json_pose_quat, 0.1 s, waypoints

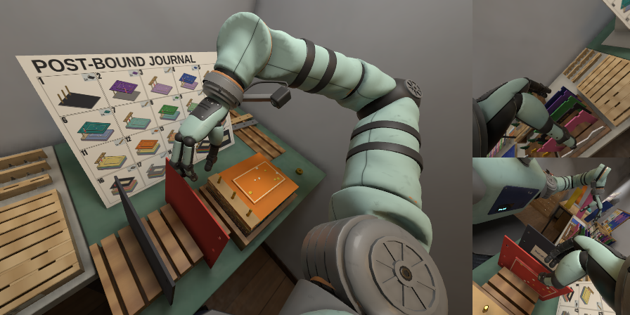R 367 -180 190, -21 6 -98, -4 100 7, 19, tips 13 22 104, 18 54 105, 4 54 105. L 431 270 233, 0 0 -100, -100 0 0, 81, tips 13 10 103, 18 -89 104, 3 -90 105. Base. Head -44 32. Camera 223 -62 412, 41 -59 -69, -66 -72 22
{"right": {"position": [0.367, -0.180, 0.190], "rotation": [0.106, 0.026, -0.993, -0.034], "gripper": 0.019, "thumb": [0.013, 0.022, 0.104], "index": [0.018, 0.054, 0.105], "middle": [0.004, 0.054, 0.105]}, "left": {"position": [0.431, 0.270, 0.233], "rotation": [0.001, 0.707, -0.707, 0.000], "gripper": 0.081, "thumb": [0.013, 0.010, 0.103], "index": [0.018, -0.089, 0.104], "middle": [0.003, -0.090, 0.105]}, "base": [0.000, 0.000, 0.000], "head": [-0.772, 0.550]}

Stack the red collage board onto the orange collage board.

{"right": {"position": [0.370, -0.161, 0.185], "rotation": [0.119, 0.025, -0.992, -0.031], "gripper": 0.016, "thumb": [0.013, 0.025, 0.104], "index": [0.018, 0.053, 0.105]}, "left": {"position": [0.430, 0.270, 0.234]}}
